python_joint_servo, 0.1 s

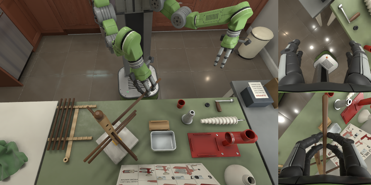R joints -17 28 24 84 125 153 95, 608 1 270, 30 25 -92, 68 63 39, 7, tips 19 -11 147, 18 13 147, -18 11 147, -18 -12 146. L joints 43 -21 84 60 124 143 -144, 402 489 210, 15 13 -98, 71 -71 2, 126, tips 18 74 147, 18 -74 147, -18 -74 147, -18 74 147. Torso joints 692. Base. Camera 953 -60 854, -50 4 -86, 11 99 -2
right.servo_j([-0.292, 0.489, 0.426, 1.471, 2.181, 2.678, 1.662])
right.gripper.move(0.007)
right.move_thumb(0.019, -0.011, 0.147)
right.move_index(0.018, 0.013, 0.147)
right.move_middle(-0.018, 0.011, 0.147)
right.move_ring(-0.018, -0.012, 0.146)
left.servo_j([0.743, -0.374, 1.466, 1.039, 2.164, 2.504, -2.510])
left.gripper.move(0.126)
left.move_thumb(0.018, 0.074, 0.147)
left.move_index(0.018, -0.074, 0.147)
left.move_middle(-0.018, -0.074, 0.147)
left.move_ring(-0.018, 0.074, 0.147)
torso.move(0.692)
base.move(0.000, 0.000, 0.000)

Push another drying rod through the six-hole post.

right.servo_j([-0.288, 0.491, 0.426, 1.468, 2.182, 2.678, 1.659])
right.gripper.move(0.000)
right.move_thumb(0.019, -0.004, 0.144)
right.move_index(0.018, 0.002, 0.142)
right.move_middle(-0.018, 0.000, 0.143)
right.move_ring(-0.018, -0.002, 0.142)
